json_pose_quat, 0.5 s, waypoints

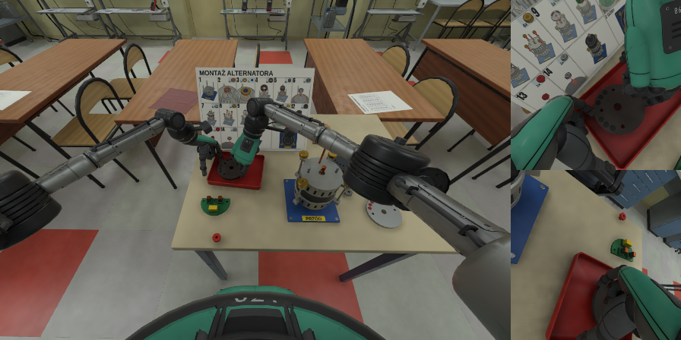R 538 24 859, 37 3 -93, -83 45 -32, 59, tips 14 -3 125, 15 97 125, 6 44 75, -10 40 66, -21 39 60. L 532 152 856, -38 -11 -92, -86 41 30, 58, tips 15 3 125, 15 -97 125, 7 -43 74, -10 -40 66, -22 -39 60. Base. Head 0 48. Camera 104 0 1365, 63 0 -78, 0 -100 0
{"right": {"position": [0.538, 0.024, 0.859], "rotation": [0.169, -0.517, 0.835, -0.084], "gripper": 0.059, "thumb": [0.014, -0.003, 0.125], "index": [0.015, 0.097, 0.125], "middle": [0.006, 0.044, 0.075], "ring": [-0.010, 0.040, 0.066], "little": [-0.021, 0.039, 0.060]}, "left": {"position": [0.532, 0.152, 0.856], "rotation": [0.190, 0.540, -0.818, -0.061], "gripper": 0.058, "thumb": [0.015, 0.003, 0.125], "index": [0.015, -0.097, 0.125], "middle": [0.007, -0.043, 0.074], "ring": [-0.010, -0.040, 0.066], "little": [-0.022, -0.039, 0.060]}, "base": [0.000, 0.000, 0.000], "head": [-0.002, 0.837]}

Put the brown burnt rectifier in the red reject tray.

{"right": {"position": [0.540, 0.028, 0.855], "rotation": [0.175, -0.511, 0.838, -0.083], "gripper": 0.056, "index": [0.010, 0.093, 0.126]}, "left": {"position": [0.529, 0.148, 0.851], "rotation": [0.194, 0.532, -0.822, -0.060], "gripper": 0.055, "thumb": [0.015, 0.004, 0.124], "index": [0.021, -0.091, 0.126], "little": [-0.021, -0.039, 0.060]}}
